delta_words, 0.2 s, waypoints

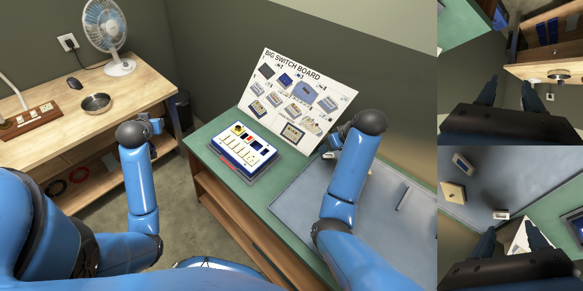R 421 596 428, 8 95 30, -97 14 -18, 62. L -242 535 503, -7 62 78, -100 0 -9, 50. Base. Camera 702, 0 80 60, 100 0 0

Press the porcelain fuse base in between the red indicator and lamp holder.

R right 31 down 15 away 19 tipnear 6 cw 10 tipleft 5 L down 1 away 1 tipaway 0 B500500500
